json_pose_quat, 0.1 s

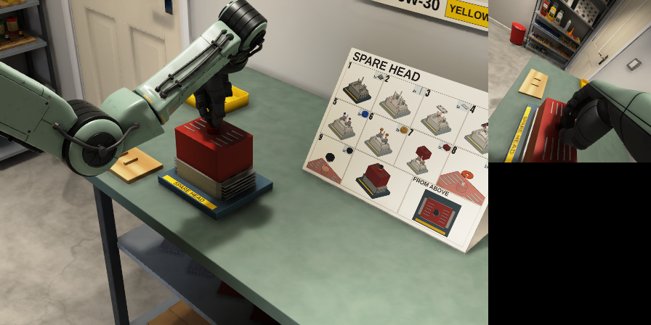R 719 -19 187, 1 -1 -100, 50 87 0, 31, tips 20 31 149, 31 81 150, 8 82 150, -13 48 80. Base. Camera -168 -759 785, 68 51 -53, 59 -80 0
{"arm": {"position": [0.719, -0.019, 0.187], "rotation": [0.007, 0.260, 0.966, -0.003], "gripper": 0.031, "thumb": [0.020, 0.031, 0.149], "index": [0.031, 0.081, 0.150], "middle": [0.008, 0.082, 0.150], "ring": [-0.013, 0.048, 0.080]}, "base": [0.000, 0.000, 0.000]}

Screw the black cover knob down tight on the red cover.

{"arm": {"position": [0.719, -0.019, 0.188], "rotation": [0.001, 0.125, 0.992, -0.001], "gripper": 0.027, "thumb": [0.020, 0.032, 0.148], "index": [0.031, 0.076, 0.150], "middle": [0.008, 0.077, 0.150]}}
